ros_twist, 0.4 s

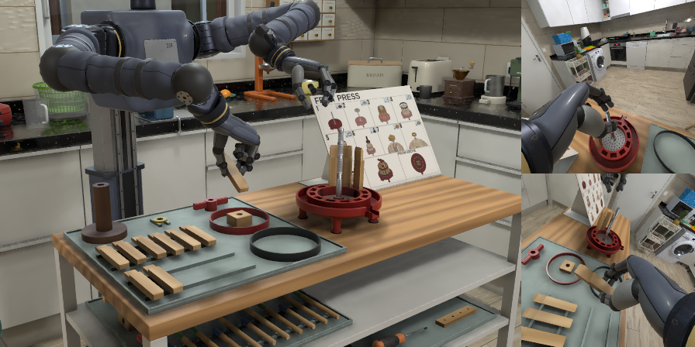R 604 -291 188, -20 11 -97, 41 91 2, 17, tips 15 30 124, 24 62 125, 7 62 125, -10 42 56, -22 42 51. L 618 1 291, 43 -35 -83, -85 -46 -25, 26, tips 15 -27 125, 24 -68 125, 6 -67 125, -10 -40 66, -21 -39 59. Base. Camera 1328 -1183 499, -57 78 -27, 81 59 0

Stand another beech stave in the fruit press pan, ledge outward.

right_twist: {linear: {x: -0.014, y: 0.196, z: 0.081}, angular: {x: 0.21, y: 0.48, z: -0.11}}
right_gripper: {position: 0.003}
right_thumb: {thumb_x: 0.000, thumb_y: 0.000, thumb_z: 0.000}
right_index: {index_x: 0.000, index_y: 0.000, index_z: 0.000}
right_middle: {middle_x: 0.000, middle_y: 0.000, middle_z: 0.000}
right_ring: {ring_x: 0.000, ring_y: 0.000, ring_z: 0.000}
right_little: {little_x: 0.000, little_y: 0.000, little_z: 0.000}
left_twist: {linear: {x: -0.110, y: -0.133, z: 0.038}, angular: {x: 0.20, y: -0.56, z: -1.06}}
left_gripper: {position: 0.026}
left_thumb: {thumb_x: 0.000, thumb_y: 0.000, thumb_z: 0.000}
left_index: {index_x: 0.000, index_y: 0.000, index_z: 0.000}
left_middle: {middle_x: 0.000, middle_y: 0.000, middle_z: 0.000}
left_ring: {ring_x: 0.000, ring_y: 0.000, ring_z: 0.000}
left_little: {little_x: 0.000, little_y: 0.000, little_z: 0.000}
cmd_vel: {linear: {x: 0.000, y: 0.000}, angular: {z: 0.000}}
